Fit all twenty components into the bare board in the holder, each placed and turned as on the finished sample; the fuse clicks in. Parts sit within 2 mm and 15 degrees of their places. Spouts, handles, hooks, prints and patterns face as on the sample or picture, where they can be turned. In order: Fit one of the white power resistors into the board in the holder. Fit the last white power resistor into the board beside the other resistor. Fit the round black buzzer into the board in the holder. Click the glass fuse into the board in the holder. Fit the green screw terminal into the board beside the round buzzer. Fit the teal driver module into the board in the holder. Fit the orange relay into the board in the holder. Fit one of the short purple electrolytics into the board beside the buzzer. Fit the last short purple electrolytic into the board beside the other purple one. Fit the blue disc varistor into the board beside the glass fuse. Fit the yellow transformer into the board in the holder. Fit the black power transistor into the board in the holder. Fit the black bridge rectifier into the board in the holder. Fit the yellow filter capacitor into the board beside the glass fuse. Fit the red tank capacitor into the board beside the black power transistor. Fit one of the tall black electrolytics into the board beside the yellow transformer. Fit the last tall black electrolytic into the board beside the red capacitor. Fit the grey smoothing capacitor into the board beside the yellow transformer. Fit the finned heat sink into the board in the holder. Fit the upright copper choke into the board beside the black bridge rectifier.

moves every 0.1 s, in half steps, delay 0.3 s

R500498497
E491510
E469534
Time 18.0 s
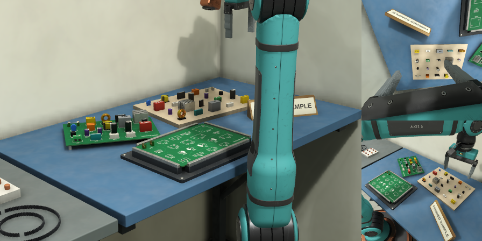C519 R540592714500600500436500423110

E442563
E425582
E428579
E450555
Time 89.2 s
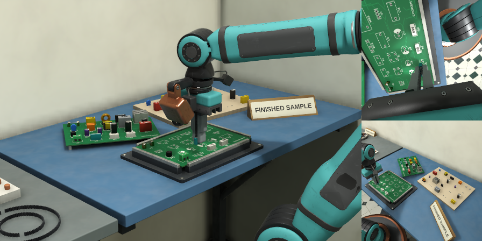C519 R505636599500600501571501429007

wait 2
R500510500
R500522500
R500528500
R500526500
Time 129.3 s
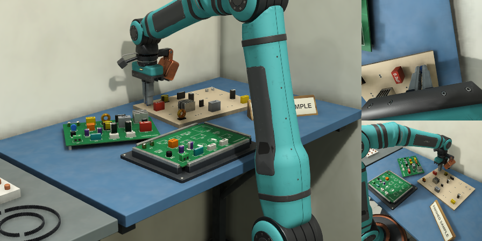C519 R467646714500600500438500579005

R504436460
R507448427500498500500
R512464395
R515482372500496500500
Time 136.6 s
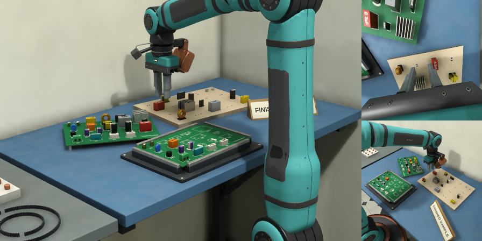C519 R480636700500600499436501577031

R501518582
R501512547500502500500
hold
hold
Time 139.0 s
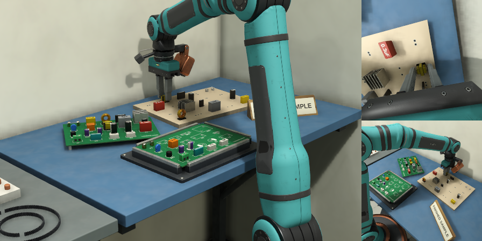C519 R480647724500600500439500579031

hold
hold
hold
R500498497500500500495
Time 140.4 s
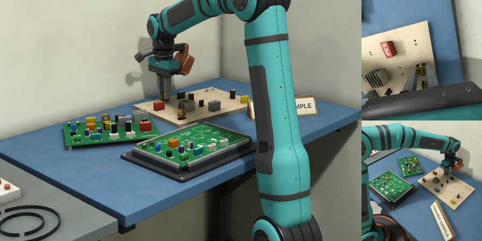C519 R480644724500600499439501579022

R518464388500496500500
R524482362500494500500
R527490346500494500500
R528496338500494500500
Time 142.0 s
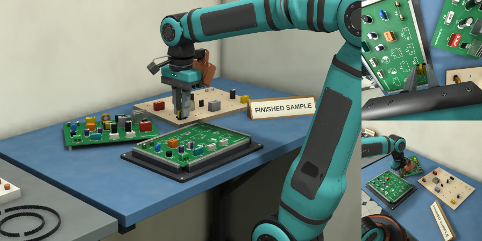C519 R495633634500600501431499572022

hold
hold
hold
hold
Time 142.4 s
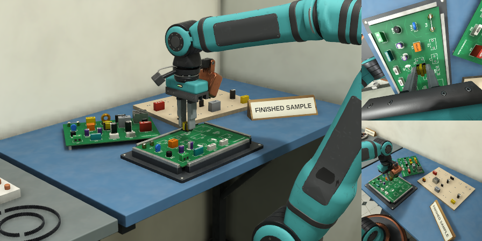C519 R498635621500600500429500571022

hold
hold
hold
R501500501
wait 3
R500508500
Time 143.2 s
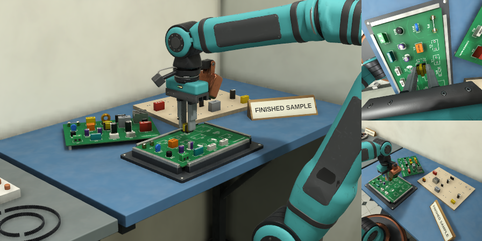C519 R498635621500600500429500571022

R500518500
R500524500
R501524499
R501520499
R501518499
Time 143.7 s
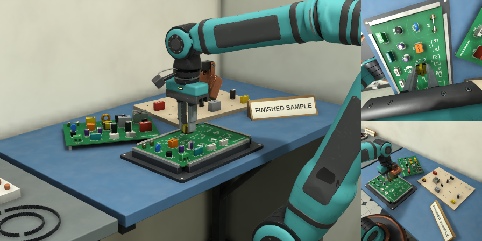C519 R498637621500600500429500571022

R500514500
R500512500
R500508500
R501506499
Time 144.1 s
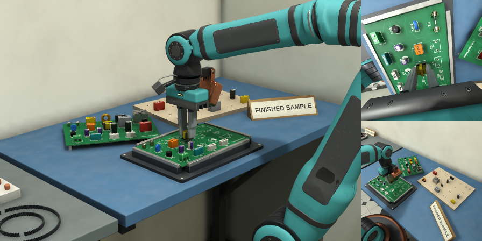C519 R498641621500600500429500571022

hold
hold
hold
R501500499500500500510
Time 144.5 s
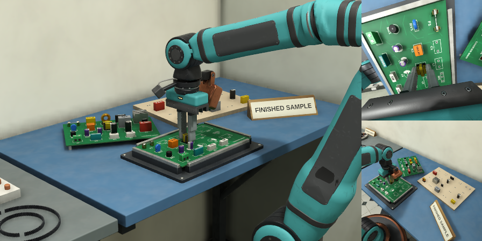C519 R498643621500600500429500571022

R500500500500500500507
hold
hold
hold
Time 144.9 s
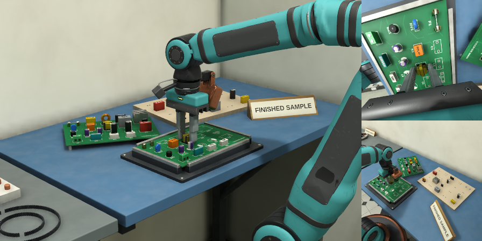C519 R498643621500600500429500570030

R501498499
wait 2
R501474499
R501452501
R503450517
R506464540500500500485
R510480575
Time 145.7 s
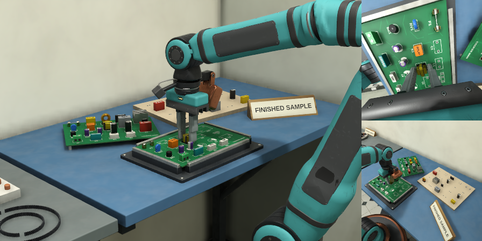C519 R498641621500600500429500570029

R514488608
R516492636
R519496650
R521498657
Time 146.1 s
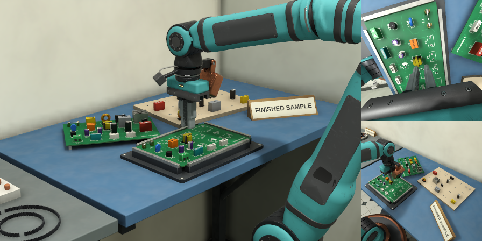C519 R499635627500600499429500570014

R523500660
R522498661
R522500661
R523502660
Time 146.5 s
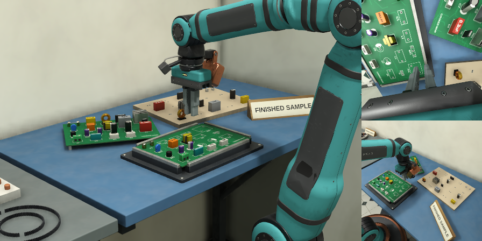C519 R502635654500600499429501570014

R522506658
R522512653
R519518641503498500500
R515522612
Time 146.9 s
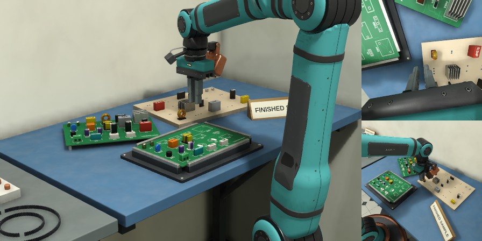C519 R505635678500600499429501571014

R511520579
R507512544
R503506520501500499500
R501500504
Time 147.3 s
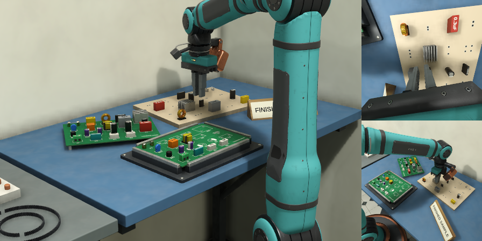C519 R508638703499600499429500570014

hold
hold
hold
hold
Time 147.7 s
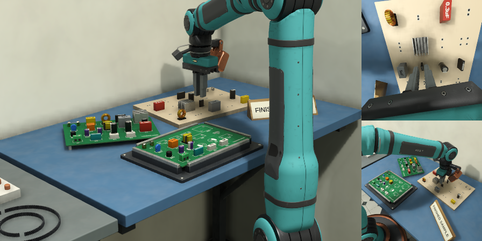C519 R509640709500600500429500570014

hold
R499496496
hold
hold
R500498497
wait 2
R500512497500502500500
R500526497500504500500
R499534496
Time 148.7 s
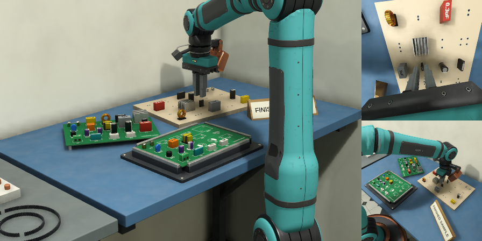C519 R509640708500600500429500570014

R499534499
R500526497
R500522497
R500514497
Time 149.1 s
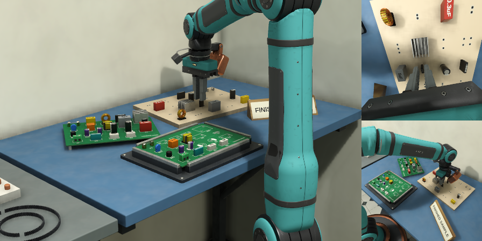C519 R508644708500600499430500571014

R500510497
hold
hold
R500498497500502500486
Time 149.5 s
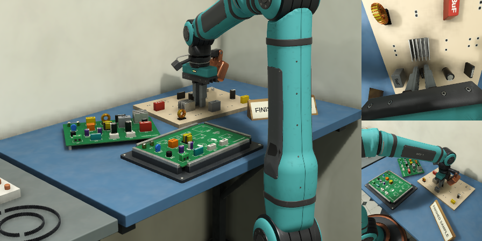C519 R508648708500600499430500571014

hold
hold
hold
hold
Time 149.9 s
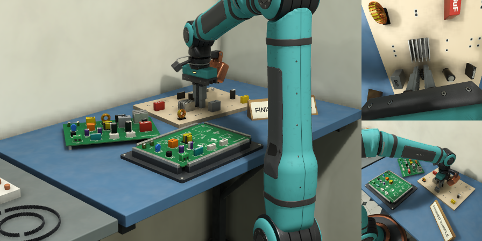C519 R508649708500600500430500572006

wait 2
R501500499501500499500
R500502500503500497500
R500502500504500496500
R500504500506498494500
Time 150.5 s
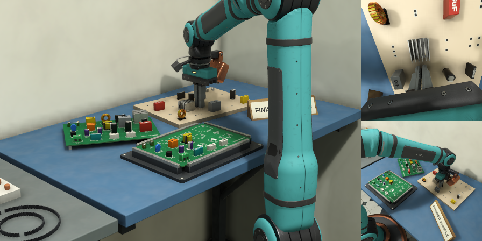C519 R508649708500600500430500572005

R499504499506498494500
R499504499506500494500
hold
R500506500506500494500
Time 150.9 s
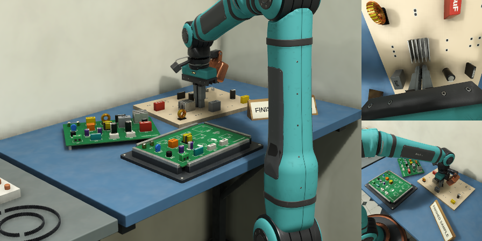C519 R509649708502600502430500571005

R500506500506500494500
R500506500507500496500
R500506500506500494500
R500506500507500496500
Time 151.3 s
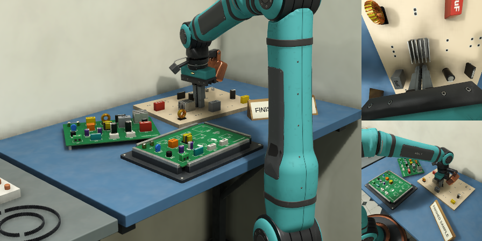C519 R508648708505600504430500572005

R500506500507500496500
R499506499508500494500
hold
R499506499508500494500
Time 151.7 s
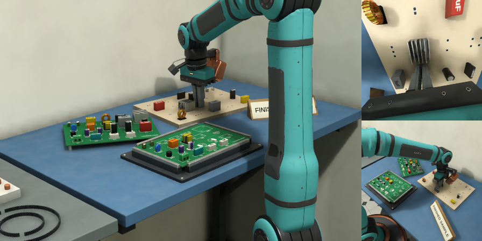C519 R508648708508599507430501572005

R500506500508498494500
R500504500508498494500
R500506500508498494500
hold
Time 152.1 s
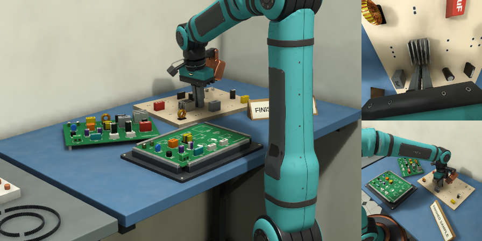C519 R508648708510599509431501572005

R499506499508500494500
R499506499508500494500
R499506499508500494500
R500506500507498493500
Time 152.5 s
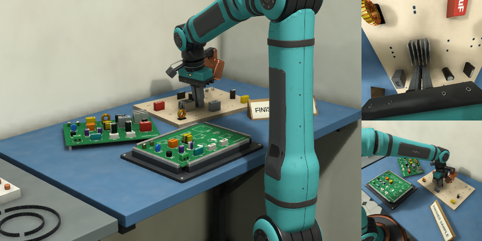C519 R508648708513598512430500572005

hold
R500506500507498496500
R500506500508500494500
R499506499508500494500
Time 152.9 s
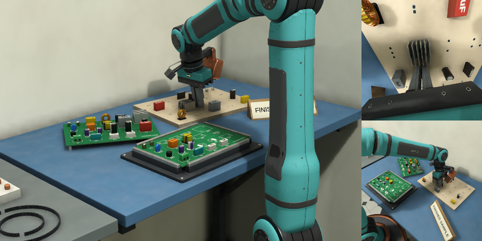C519 R508648708516598514431501572005

R499506499508500494500
R499506499508498494500
hold
R499506499506498494500
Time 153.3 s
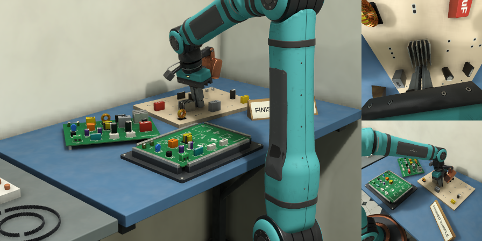C519 R508648708518597517431500572005

R500506500507498493500
hold
R500506500508498494500
hold
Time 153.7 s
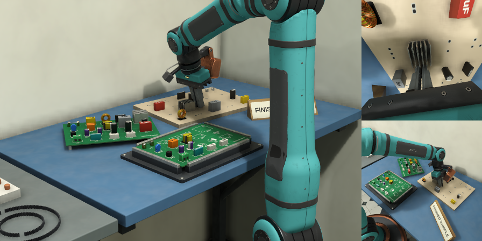C519 R508648708521596519431501572005

R499506499508498494500
hold
R499506499507498493500
hold
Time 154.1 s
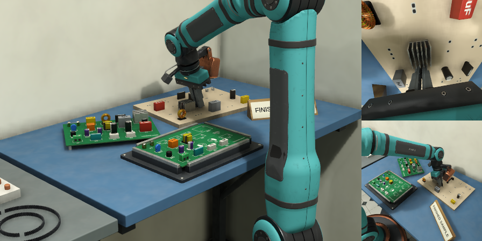C519 R508648708523595522431500572005

R499506499506498494500
R500506500507498496500
R500506500507498496500
R500506500506498494500
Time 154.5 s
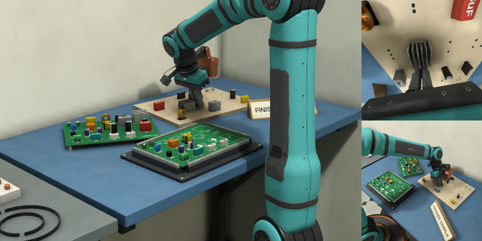C519 R508648708526593525431501572005

R499506499506498494500
R499506499506498494500
R499506499506498494500
R499506499506498494500
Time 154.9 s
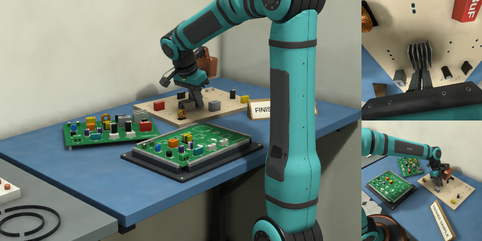C519 R508648708529592527431500572005

R499506499506498494500
R499506499506498494500
hold
R500506500501500501500
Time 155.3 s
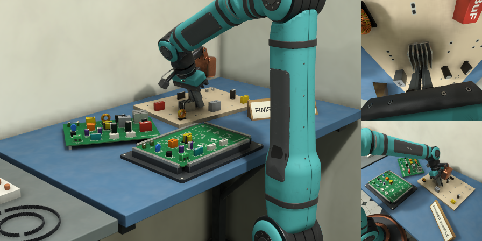C519 R508648708532590530431501572005

hold
hold
hold
R500504500
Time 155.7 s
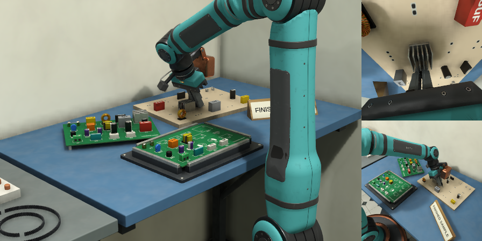C519 R508647708533589532431500572005

R500502500
R500498500
R500496500
R500494500
R500492500
R501492499
hold
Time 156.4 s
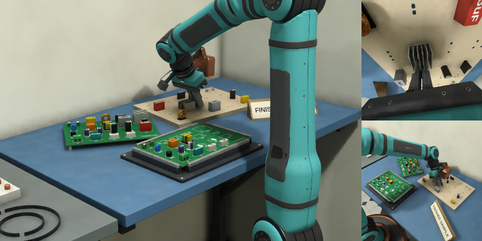C519 R508647708533589531431500572005

hold
R500496497
hold
hold
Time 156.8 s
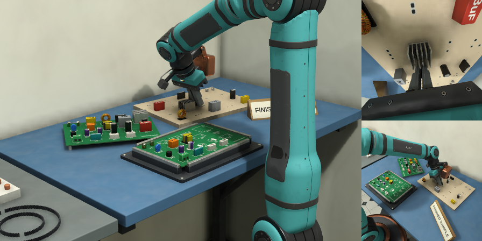C519 R508646708533589532430500572005

R501472499
R501446496
R503432480497500503500
R504436459494500506500
R509452425490498510500
R513470395486498514500
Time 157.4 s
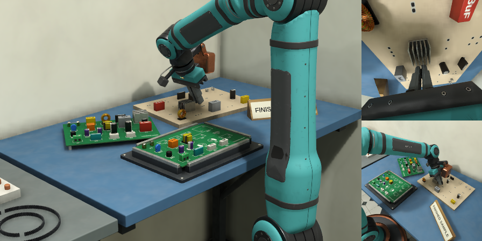C519 R508641708532589532430500572005

R517484368483500517500
R517494354480500520500
R519500347479500521500
R518500344479498521500
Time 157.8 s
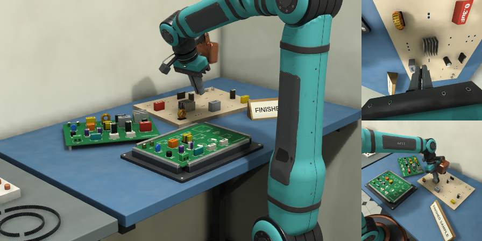C519 R510634695527593526430500571005

R517502346478500520500
R518502346477500520500
R516506353477500520500
R516510364480498520500
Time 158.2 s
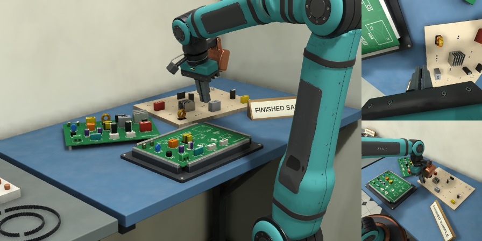C519 R513634669515598516430499571005

R514512390485498516500
R510510419489500511500
R506506455
hold
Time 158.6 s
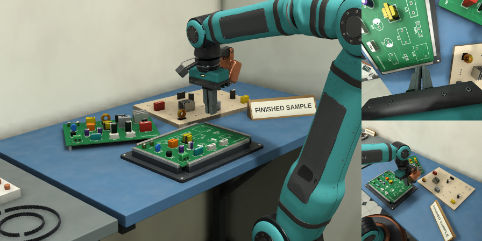C519 R515635645504600504429500571005

hold
hold
hold
hold
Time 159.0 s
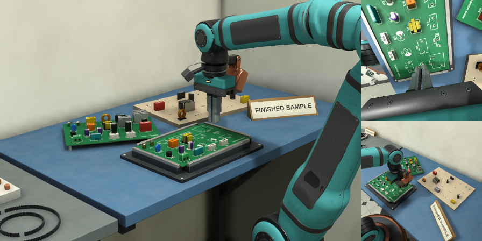C519 R516636637500600500429500571005

hold
R501500501
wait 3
R501508499
R501518499
R503526500
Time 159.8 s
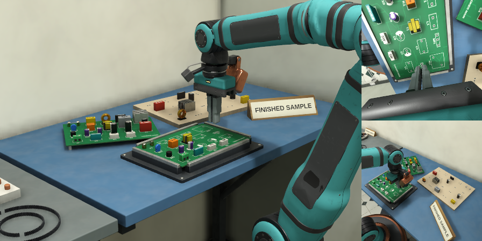C519 R516637637500600500429500571005

R501526501
R500524500
R500518500
R501514499
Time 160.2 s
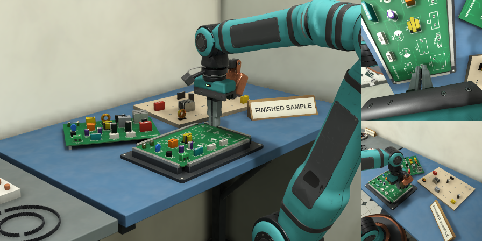C519 R517640637500600500429500571005

R501512499
R501510499
hold
R500504500
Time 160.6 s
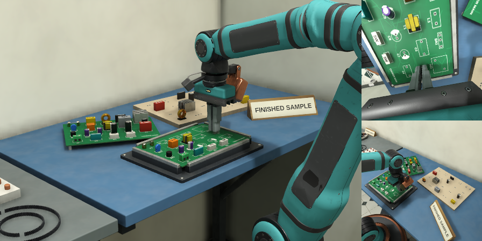C519 R516643637500600500429500571005

hold
hold
hold
R501498499500500500510
